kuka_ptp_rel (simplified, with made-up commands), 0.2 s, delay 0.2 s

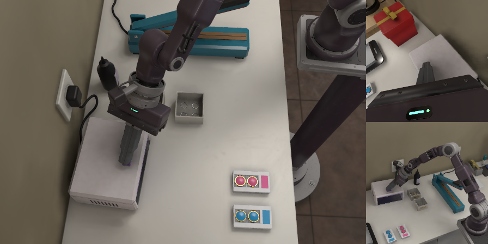R joints -15 46 33 94 -6 13 149, 552 364 100, 22 57 -79, 94 -35 0, 0. Camera 401 611 857, 5 -41 -91, -99 -13 1

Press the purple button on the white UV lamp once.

PTP_REL {A1 2.14, A2 -3.97, A3 1.88, A4 -0.17, A5 1.60, A6 4.09, A7 -0.59}
GRIP(40.0)
